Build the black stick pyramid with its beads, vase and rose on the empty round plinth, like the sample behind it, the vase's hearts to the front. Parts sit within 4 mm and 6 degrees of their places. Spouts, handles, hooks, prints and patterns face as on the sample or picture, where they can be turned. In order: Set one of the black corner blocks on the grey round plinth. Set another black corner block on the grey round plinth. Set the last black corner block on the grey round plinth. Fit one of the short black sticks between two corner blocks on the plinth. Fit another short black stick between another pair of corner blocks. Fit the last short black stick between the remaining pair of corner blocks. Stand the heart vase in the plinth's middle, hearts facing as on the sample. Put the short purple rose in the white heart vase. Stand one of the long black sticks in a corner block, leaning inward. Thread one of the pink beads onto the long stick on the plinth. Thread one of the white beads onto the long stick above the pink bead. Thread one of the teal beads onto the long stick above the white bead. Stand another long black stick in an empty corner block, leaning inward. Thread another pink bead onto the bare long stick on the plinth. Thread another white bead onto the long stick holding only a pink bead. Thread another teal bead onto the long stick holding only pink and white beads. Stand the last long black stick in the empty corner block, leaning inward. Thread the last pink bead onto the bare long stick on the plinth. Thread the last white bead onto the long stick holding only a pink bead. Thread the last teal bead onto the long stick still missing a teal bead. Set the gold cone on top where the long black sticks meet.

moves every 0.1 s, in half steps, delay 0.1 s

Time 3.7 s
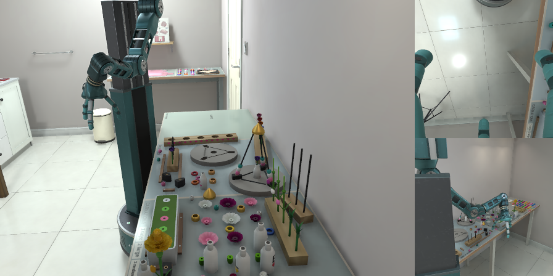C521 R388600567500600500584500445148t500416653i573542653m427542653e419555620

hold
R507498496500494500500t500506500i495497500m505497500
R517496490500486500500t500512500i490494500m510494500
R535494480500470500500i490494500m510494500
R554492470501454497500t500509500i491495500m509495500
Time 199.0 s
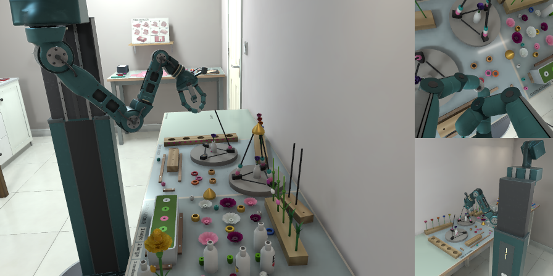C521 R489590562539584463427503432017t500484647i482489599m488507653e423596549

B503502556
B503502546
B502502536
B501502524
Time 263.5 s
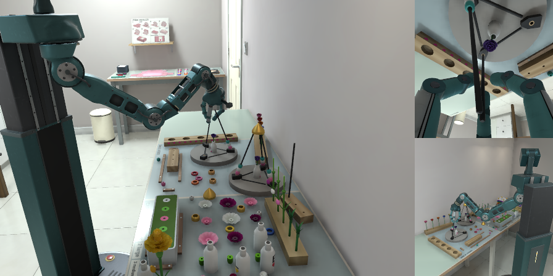C521 R503613597485594531404494472022t500481653i517510652m483510653e445595552

hold
R501488497t500497500i503502500m497502500
R502474495
R505452488t500497500
R507434484
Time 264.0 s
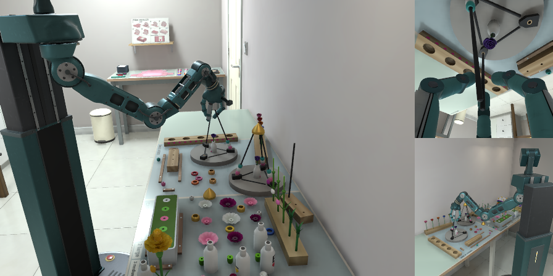C521 R503609596485594531404494472027t500478653i519511652m481511653e446593552

R507426484
R504430479500502500500
R486460455495512498500
R466496427492524498500
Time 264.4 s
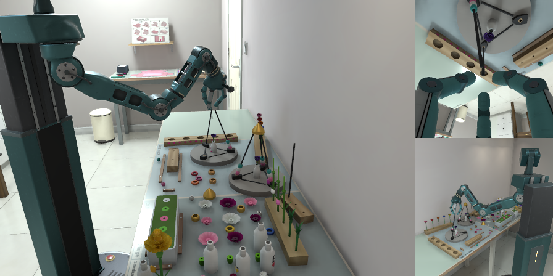C521 R504594592486594531404494474028t500478653i519511652m480511653e451585552

R456534417491528496500
R453558421489526497500
R453570425488526500500
R453574428488528500500
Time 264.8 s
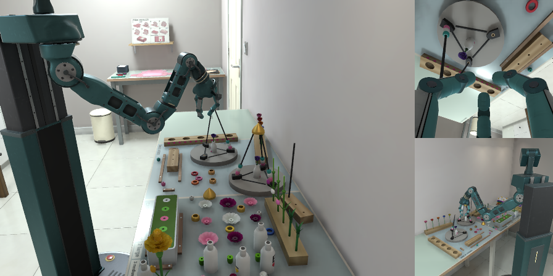C521 R495602574495596526400496494028t500478653i520511652m480511653e445597546

R451572429488528500500
R448568428488526500500
R445564427489526501500
R443560427489528501500
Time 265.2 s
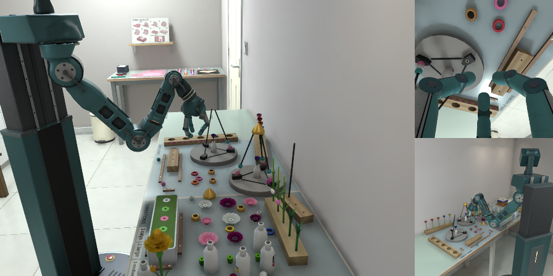C521 R484617559500598519401497515028t500478653i520511652m480511653e431612539

R442558425488528502500
R440554426489526504500
R438552427489526504500
R436550426486526503500
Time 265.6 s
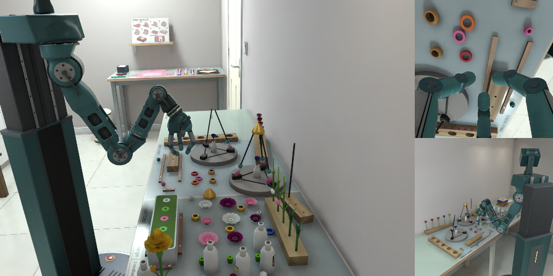C521 R471630542502599511407497536028t500478653i520511652m480511653e415622532

R438550430486526503500
R444552437489526504500
R459546456490520503500
R477534476494512501500
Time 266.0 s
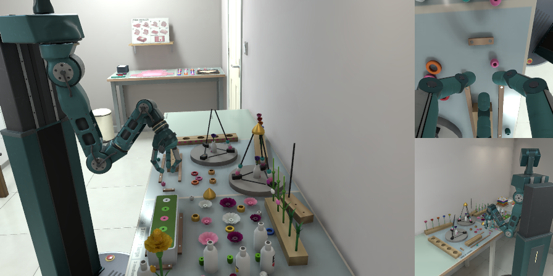C521 R458641527500600502415499553028t500478653i520511652m480511653e397627527

R492518491
R499506498498502501500
hold
hold
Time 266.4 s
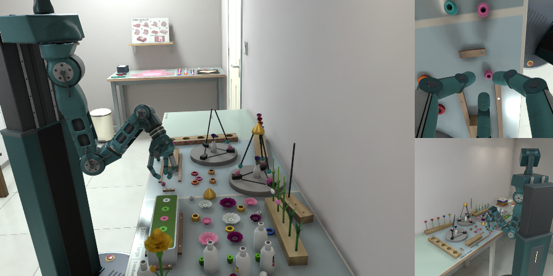C521 R456644525500600500418500557028t500478653i520511652m480511653e391628525

R499514498
R497528499
R497534499
R500532500
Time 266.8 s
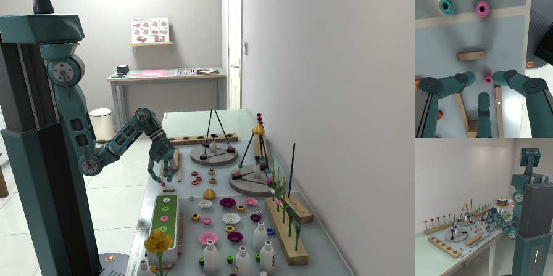C521 R456648525500600500418500557028t500478653i520511652m480511653e389628525

R500526500
R500518500
hold
hold
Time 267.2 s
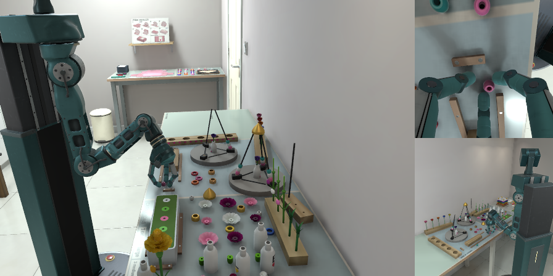C521 R456653525500600500418500557028t500478653i520511652m480511653e385628524

R500500500
hold
Rt500511500i493496500m508496500
Rt500512500
hold
Ri495497499m505497499
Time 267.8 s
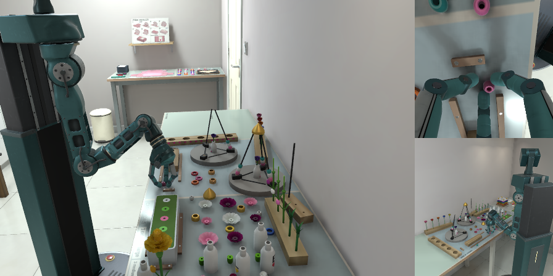C521 R456653525500600500418500557017t500485653i516509653m484509653e385628524

Ri493496498m507496498
Ri490494497m509495497
Ri488493496m511494495
Ri487492494m513493493
Ri485492492m514492491
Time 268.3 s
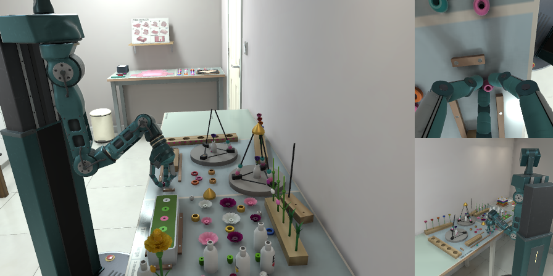C521 R456653525500600500418500557012t500490652i514508654m486508654e385628524

Ri485491491m515491491
hold
Rt500507498i500500499m500500501
Rt500511496i501500498m499500501
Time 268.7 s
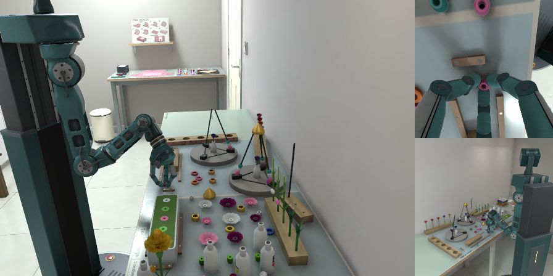C521 R456653525500600500418500557011t500486654i512507653m488507652e385628524

R500500500t500514494
R500494500t500513493i498499497
R500484500t500507495i495497497m504497498
R500472500t500497500i495497498m505497497
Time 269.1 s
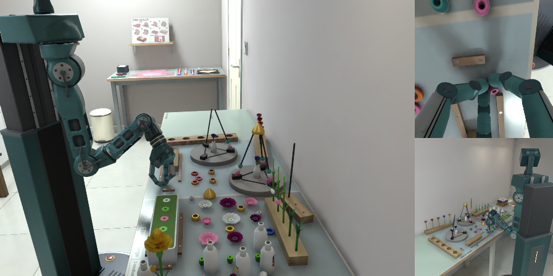C521 R456652525500600500418500557004t500500648i513508651m486508653e385628524

R503464501502502499500t500492504i498499501m502499499
R518466504511518499500t500491505i500500502
R520482503512520500500m499500501
hold
